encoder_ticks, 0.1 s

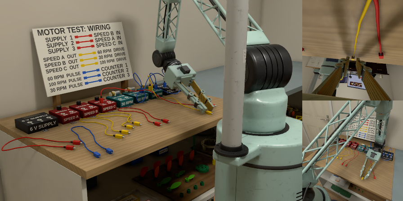R joints 22 51 113 -12 74 -4, 399 -227 30, -84 12 -52, -14 -99 0, 30. Torso joints 47. Camera -522 988 489, 69 -67 -27, -70 -71 -2
2302,2629,3333,1907,2889,2002,30,47

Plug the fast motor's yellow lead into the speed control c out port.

2303,2630,3337,1906,2881,2004,30,47
